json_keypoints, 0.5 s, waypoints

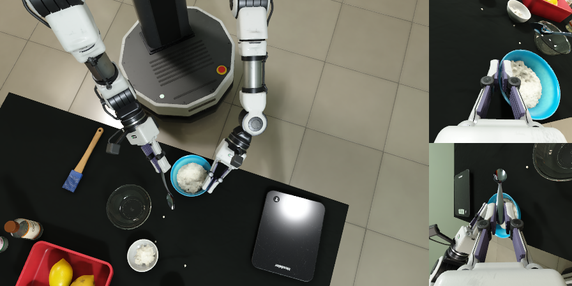R 663 -269 889, 78 8 -62, -46 -60 -66, 12. L 751 -175 812, 41 -81 -41, -76 -56 33, 5. Camera 954 -241 1867, -28 12 -95, 44 90 -1
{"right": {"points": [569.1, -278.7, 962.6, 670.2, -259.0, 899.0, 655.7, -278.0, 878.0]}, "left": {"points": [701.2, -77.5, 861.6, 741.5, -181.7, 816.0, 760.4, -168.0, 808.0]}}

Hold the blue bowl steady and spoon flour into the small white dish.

{"right": {"points": [520.3, -202.5, 964.0, 605.0, -186.2, 880.0, 602.5, -205.7, 876.0]}, "left": {"points": [701.7, -77.2, 860.7, 743.5, -180.5, 814.9, 758.9, -169.4, 808.4]}}
